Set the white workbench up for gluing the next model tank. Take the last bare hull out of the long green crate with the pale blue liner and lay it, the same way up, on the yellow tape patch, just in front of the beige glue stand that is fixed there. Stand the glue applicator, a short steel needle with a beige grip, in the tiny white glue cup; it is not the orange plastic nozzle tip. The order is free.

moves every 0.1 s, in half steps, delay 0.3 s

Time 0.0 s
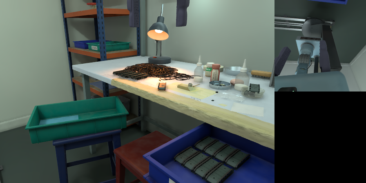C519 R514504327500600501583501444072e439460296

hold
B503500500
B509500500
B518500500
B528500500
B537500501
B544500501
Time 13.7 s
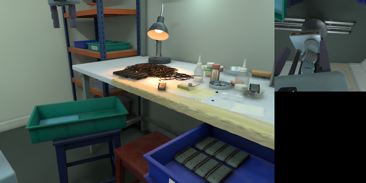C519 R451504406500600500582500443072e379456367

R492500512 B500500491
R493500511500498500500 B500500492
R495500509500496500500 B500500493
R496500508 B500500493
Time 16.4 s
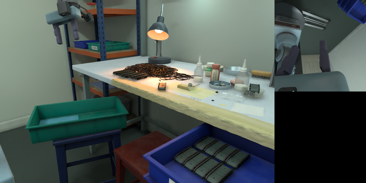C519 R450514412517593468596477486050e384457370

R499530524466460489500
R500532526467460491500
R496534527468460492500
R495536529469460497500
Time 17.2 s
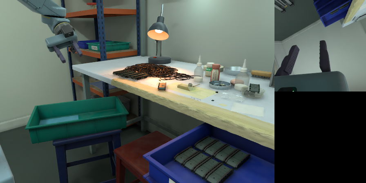C519 R449529423555567450579477556050e392460379

R492550537469460512500e536520538
R492550537469460512500e533522538
R490550539469460512500e527524540
R488550540469460512500
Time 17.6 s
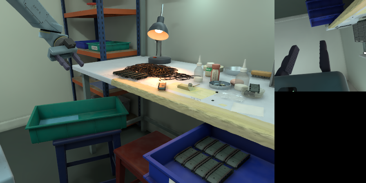C519 R447540431566559453559499581050e398463387

R490548539468460511500
R490548539468460511500
R488550540469458512500
R490550539469460512500
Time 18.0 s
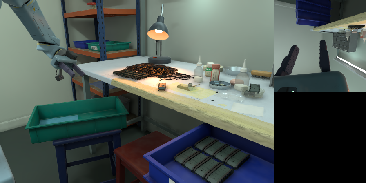C519 R445551439574555461530525592050e404468396

R488552540468460511500
R487552541469460512500
R488550540469460512500
R488552540468458511500e516530536
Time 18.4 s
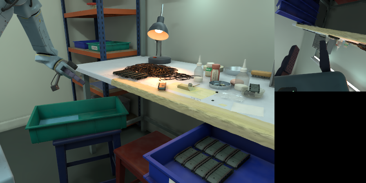C519 R443562448579554471499548587050e408474405

R488552540468458511500
R487550538469460512500
R488548536468462511500
R488548536466460509500
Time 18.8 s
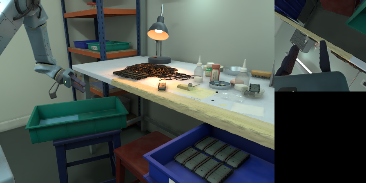C519 R440573457582555484468566568050e411480414

R489542532465462505500
R490538529464462500500
R492534525463464499500
R493532523463464499500
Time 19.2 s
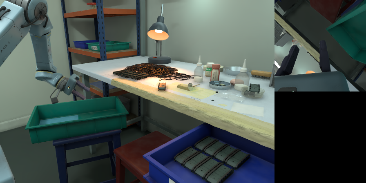C519 R437584465581559494447577536050e412487421

R492530522462464497500
R492530522462464494500e491524527
R492530522462464494500
R492530522463464496500
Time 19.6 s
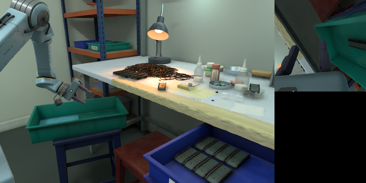C519 R435591470582557500443582497050e410492428

R492530522463464496500
R493532521462464494500
R492532522461464496500
R492530522462464497500
